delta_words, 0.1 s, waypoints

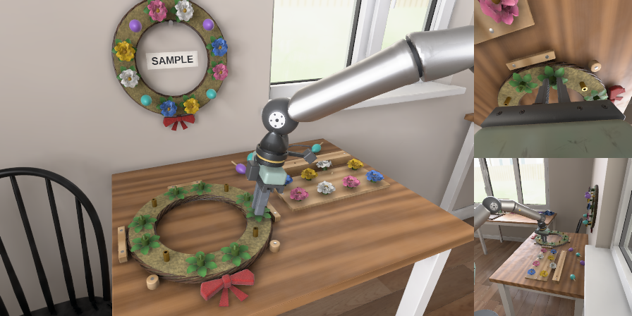R 49 408 559, -18 98 -4, 20 0 -98, 15. Base. Camera 454, 0 45 89, 100 0 0

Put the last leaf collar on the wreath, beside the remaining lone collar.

R down 5 close 15 B500500500
